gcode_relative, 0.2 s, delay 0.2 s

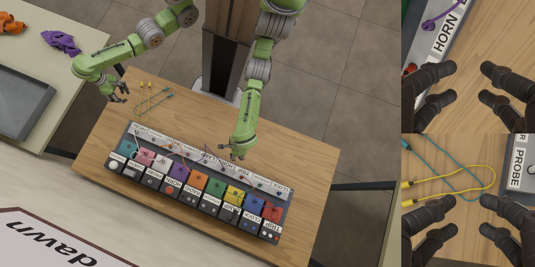R 432 -347 173, -6 34 -94, 98 18 0, 24, tips 18 -20 147, 18 20 147, -18 20 147, -18 -20 147. L 463 262 167, 1 0 -100, -88 -47 0, 24, tips 18 20 147, 18 -20 146, -18 -20 146, -18 20 147. Base. Camera 704 193 1237, -23 -10 -97, -40 92 0

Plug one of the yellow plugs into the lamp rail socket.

T1 G91 G1 X0.1 Y-1.9 Z-1.1 A0.0 B0.0 C0.0 S23.8
T2 G91 G1 X0.0 Y-1.4 Z0.4 A0.2 B0.0 C0.0 S23.9
M100 (base) 0.0 -45.2 0.1
